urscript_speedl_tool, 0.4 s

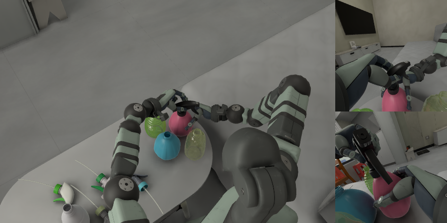R 57 1123 691, -85 26 -46, -48 -2 88, 73, tips 14 -9 104, 18 74 105, 4 79 105, -9 82 102. L 67 1031 687, 76 65 1, -22 27 -94, 11, tips 14 -25 104, 17 -50 104, 5 -47 104, -9 -37 47. Camera 1624, 1 84 54, 100 -1 0

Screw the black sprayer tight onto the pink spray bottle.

speedl(in_tool([0.001, 0.001, 0.001, -0.02, 0.00, 0.01]), a=5) # right
rq_move(30) # right
set_thumb([0.009, -0.089, -0.005]) # right
set_index([0.003, 0.061, 0.008]) # right
set_middle([0.001, 0.035, 0.002]) # right
set_ring([0.001, 0.017, -0.003]) # right
speedl(in_tool([-0.002, 0.001, 0.000, 0.02, 0.00, 0.00]), a=5) # left
rq_move(255) # left
set_thumb([0.004, 0.102, 0.060]) # left
set_index([0.003, -0.053, 0.024]) # left
set_middle([0.002, -0.030, 0.015]) # left
set_ring([0.000, 0.000, 0.000]) # left
